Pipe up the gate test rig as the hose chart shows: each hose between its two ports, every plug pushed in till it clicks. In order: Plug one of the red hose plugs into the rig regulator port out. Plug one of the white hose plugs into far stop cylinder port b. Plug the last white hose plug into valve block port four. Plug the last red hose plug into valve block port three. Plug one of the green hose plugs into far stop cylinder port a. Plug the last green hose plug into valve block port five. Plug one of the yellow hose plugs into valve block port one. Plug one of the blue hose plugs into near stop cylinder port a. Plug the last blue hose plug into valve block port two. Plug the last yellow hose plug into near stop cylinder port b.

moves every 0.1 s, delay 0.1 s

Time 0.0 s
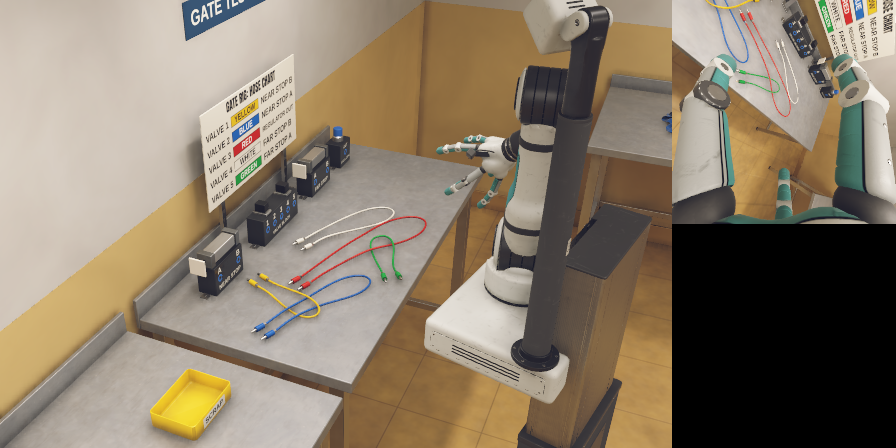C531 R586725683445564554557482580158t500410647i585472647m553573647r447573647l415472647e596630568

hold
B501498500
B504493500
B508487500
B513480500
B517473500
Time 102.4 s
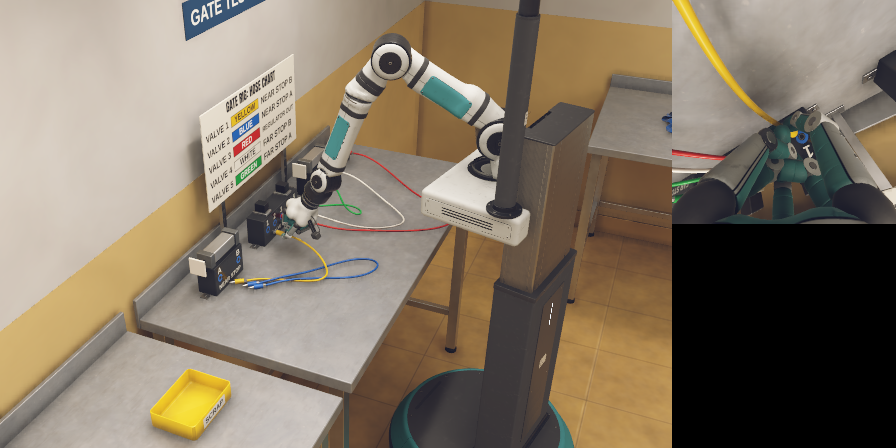C531 R465811748450584523423445534024t500525607i510498644m484481578r505490625l491498645e540666729

hold
R499497502499497499500
R496496503498495498500
R495497504499496498500
R496498503
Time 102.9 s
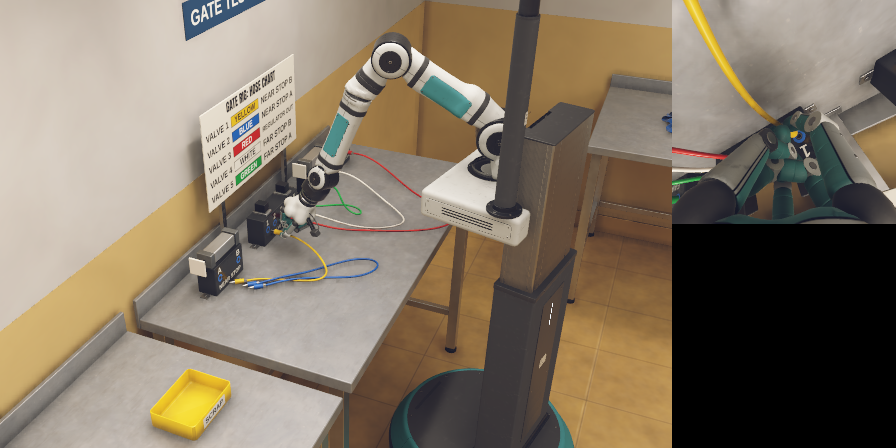C531 R464810749451585519421447531024t500525607i510498644m484481579r504490625l491498645e541666730

R496499502
R496499502
R496498503
R495498504500500501500
R494497504500500502500
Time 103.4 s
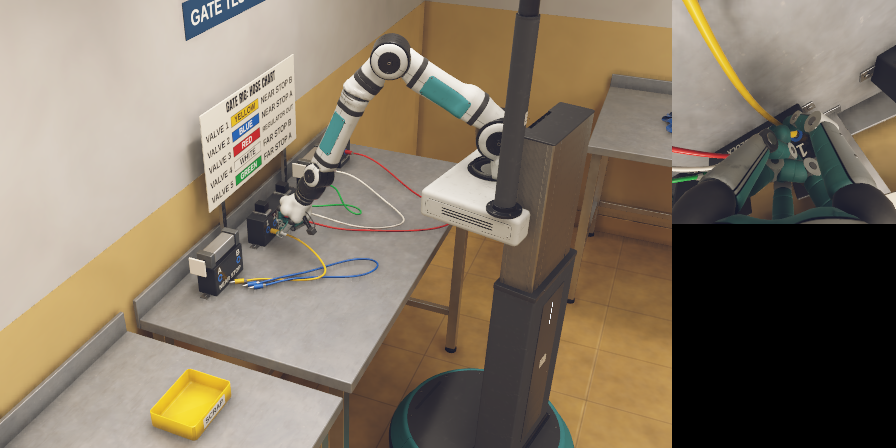C531 R461810750451585519420448530024t500525606i510497645m484481579r504491625l491497645e540667731

R493497504501500503500
R492497504502500505500
R492497504503500506500
R493496504503500506500
R491495505502500506500
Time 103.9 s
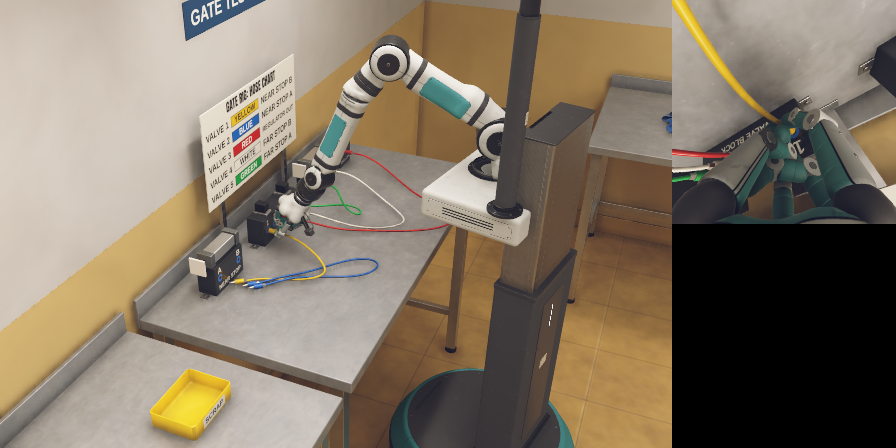C531 R459809751447582521423443529024t500525607i511493645m484481579r504490625l491492645e539668731

R489495505501500505500l512509492
R487495506i487508491
R486495507i487508492l512510492
R485495507
R483494508
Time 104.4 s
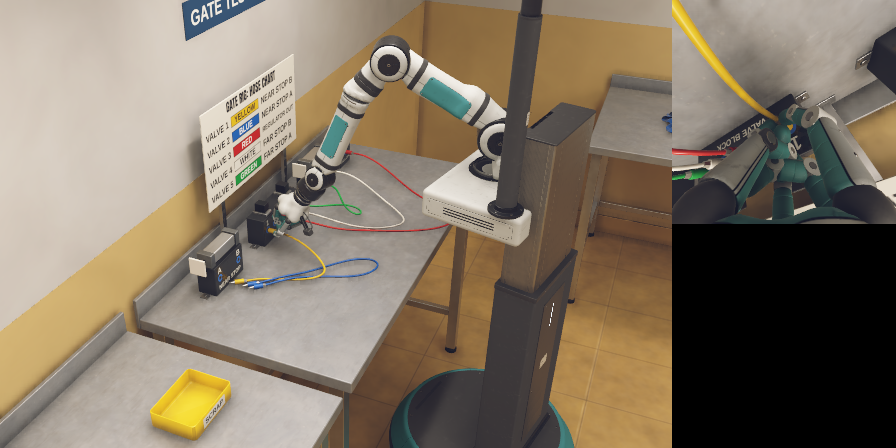C531 R457808751444580521425440528024t500525607i511487645m484481579r504490625l492486645e539668731

R483495508
R485496507
hold
hold
R494499504
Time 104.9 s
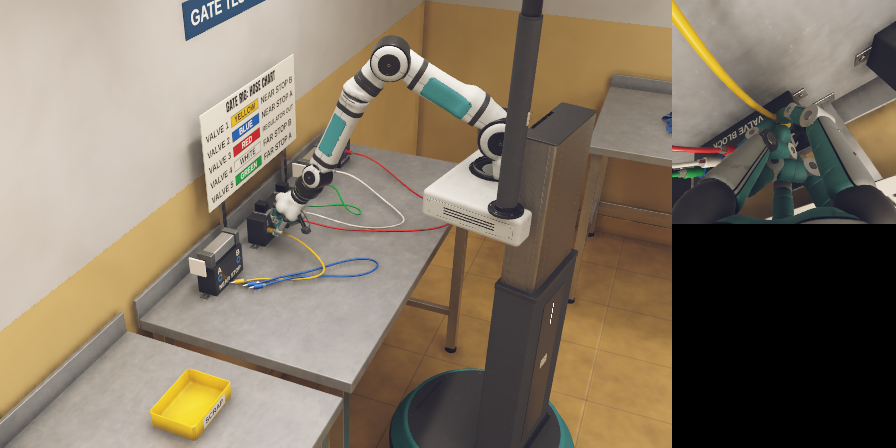C531 R456808752445581521425441528024t500525607i510485645m484481579r504490625l491484645e539668732

R501502500
R507504498
R510504497
R507502497i487504492l512506492
R505500498i487499493l512501493
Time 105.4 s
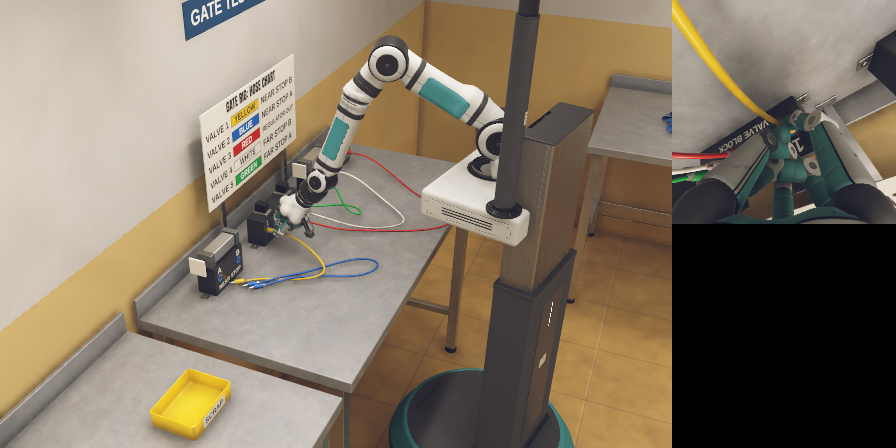C531 R458809751443579522426439528024t500525606i510498644m484481579r504491625l491497645e539668731

Ri488497494l512498494
Ri489497494
Ri505498499l496498499
Ri509498500l491497500
Ri509498500l491498500
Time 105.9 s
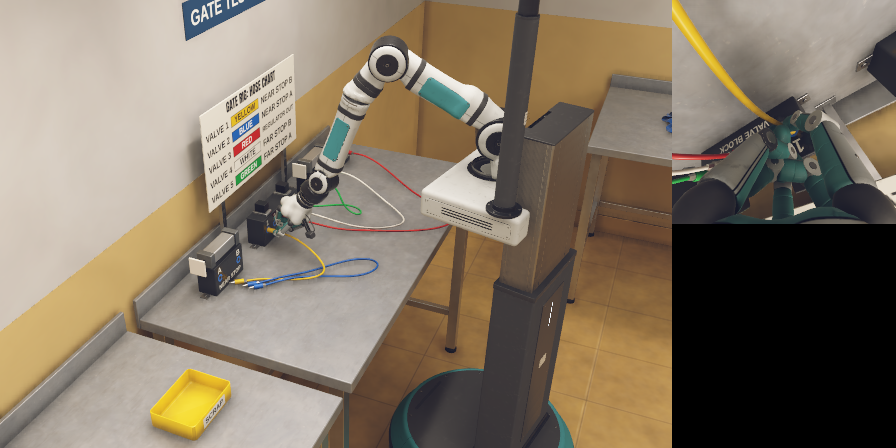C531 R459809751443579522426438528024t500525607i511497643m484481578r505490625l490496644e539668731

R501499500i508498501l492498501
Ri500499502r509492484l499500502
Ri496500502l503501502
Ri494501501
Ri496501501l504501500
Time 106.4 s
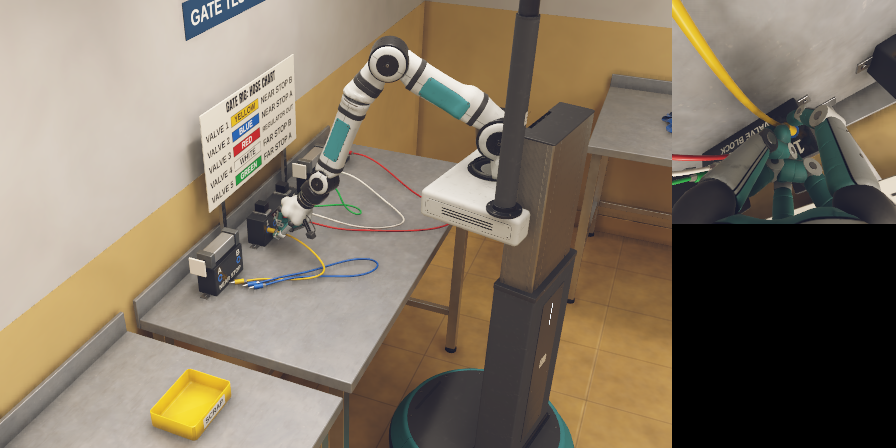C531 R459810750443579522426439528024t500525607i517495646m484481579r505490625l484495647e539668731

hold
hold
R506488496
R511477490500499500500
R510474476500494499500
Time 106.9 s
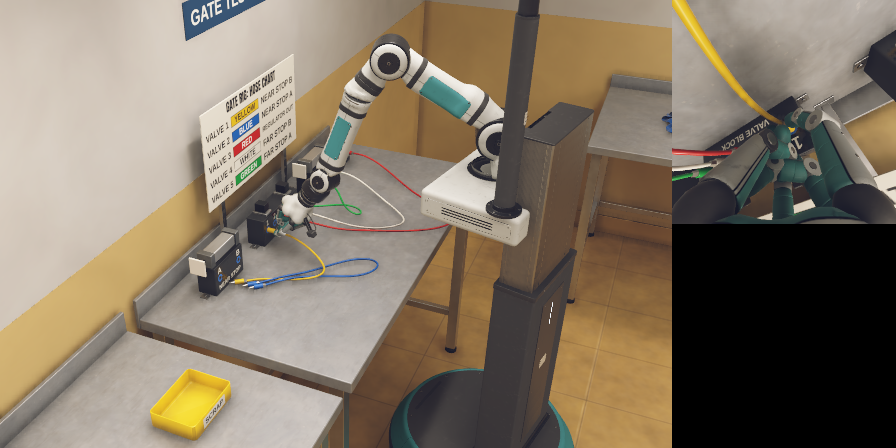C531 R461805748442579522426438528024t500525606i514496647m484481579r504491625l487496646e542664729

R506479463500489498500
R500486455500485498500
R495492453499484498500
R493497452499483497500
R493498451499482497500
